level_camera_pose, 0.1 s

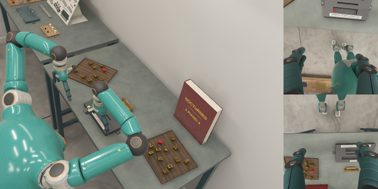R -72 1124 888, 0 100 0, -60 0 80, 126, tips 0 -75 146, 12 74 147, -12 74 147. L -279 1076 1045, 0 100 0, 60 0 -80, 126, tips 0 75 145, 12 -74 147, -12 -74 147. Base. Camera 1336, 9 71 70, 99 -12 0
R482781472500600500440500580126t500500500i500500500m500500500 L430769511500600500560500420126t500500500i500500500m500500500 B500500500

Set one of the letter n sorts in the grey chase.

L430769512500600500560500420126 B525529500
